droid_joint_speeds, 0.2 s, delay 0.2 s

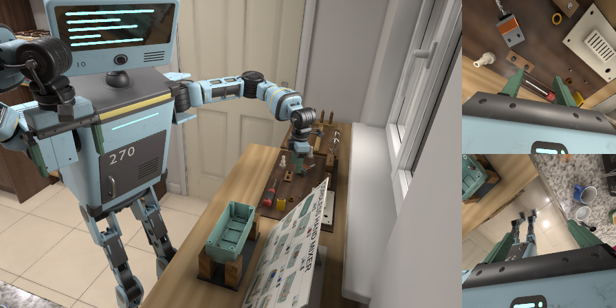R joints 11 138 34 111 143 -91 39, 328 -281 417, 0 0 -100, 0 -100 0, 110. L joints 115 72 -106 92 -87 82 65, 460 485 101, -1 0 -100, 71 -71 0, 59. Torso joints 481. Base. Camera 945 -491 760, -56 66 -50, 76 65 2

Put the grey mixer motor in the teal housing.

[0.00, 0.00, 0.00, 0.00, 0.00, 0.00, 0.00, 0.00, -0.17, 0.07, 0.00, -0.31, -0.01, -0.13, 0.74, 0.46, 0.000, 0.000, 0.000, 0.00]
